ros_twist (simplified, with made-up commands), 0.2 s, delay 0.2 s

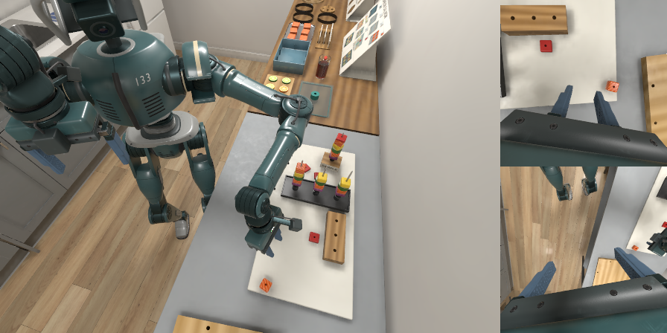R 417 -2 1292, 0 0 -100, 0 100 0, 110. L 543 344 983, 20 25 -95, 76 -65 -1, 41. Base. Camera 742 250 1659, -57 9 -81, 18 98 -1

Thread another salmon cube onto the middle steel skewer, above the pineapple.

right_twist: {linear: {x: 0.000, y: 0.000, z: 0.000}, angular: {x: 0.00, y: 0.00, z: 0.00}}
right_gripper: {position: 0.110}
left_twist: {linear: {x: 0.148, y: -0.069, z: -0.106}, angular: {x: 0.00, y: -0.02, z: -0.04}}
left_gripper: {position: 0.041}
cmd_vel: {linear: {x: 0.000, y: 0.000}, angular: {z: 0.00}}
